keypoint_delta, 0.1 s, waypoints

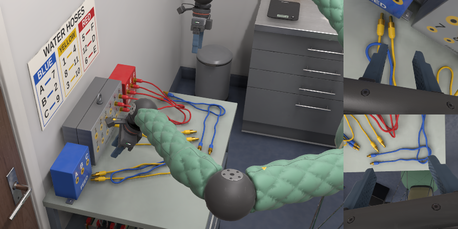R 104 959 1586, -9 95 -30, 24 32 92, 78. L -185 1118 1184, -50 86 9, -2 -12 99, 38. Base. Camera 1238, 0 63 78, 100 -1 0

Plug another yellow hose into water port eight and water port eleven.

R520481501530486480528498476 L490539458494497496500500497 B500500500
